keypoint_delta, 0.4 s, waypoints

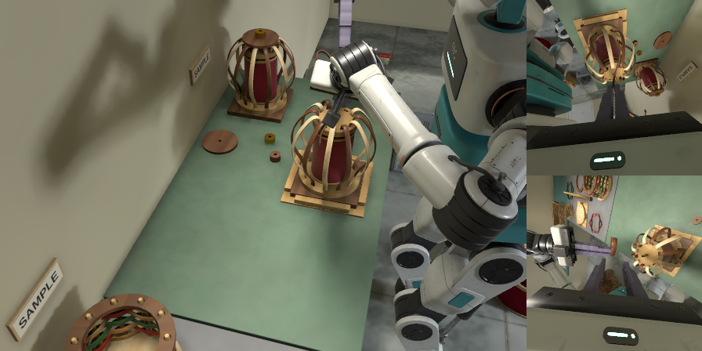R 170 563 1016, -4 71 -71, 9 71 70, 40. L 160 632 915, 7 74 67, -96 -12 24, 5. Base. Camera 958, 0 68 73, 100 1 0

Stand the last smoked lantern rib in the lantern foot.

R495538462500501500501501500 L502499515510494506501492508 B500500500
